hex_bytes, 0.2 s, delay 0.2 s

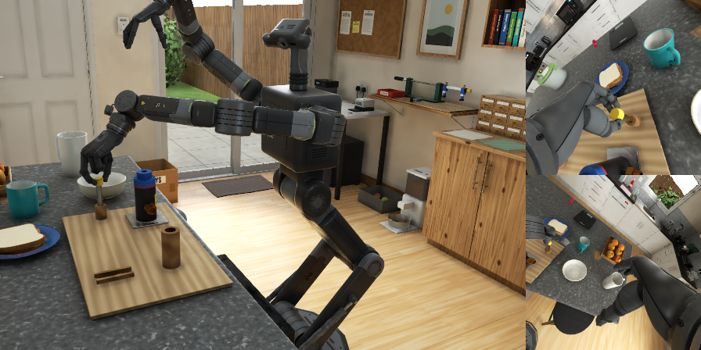R -374 92 1586, 0 100 0, -91 0 -41, 96, tips 15 -12 123, 21 106 124, 4 106 125, -13 107 122, -28 104 102. L -441 433 1235, 0 100 0, 73 0 68, 18, tips 15 -29 124, 25 -62 125, 6 -62 125, -10 -41 58, -21 -41 53. Base. Camera 565, 1 31 95, 100 -3 0

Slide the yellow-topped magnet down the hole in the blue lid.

8018048018008008000008008008008008008008008008008008008008008008008017FF6D4800800800F728008008008008008008008008007F57F47F0800800800800800800
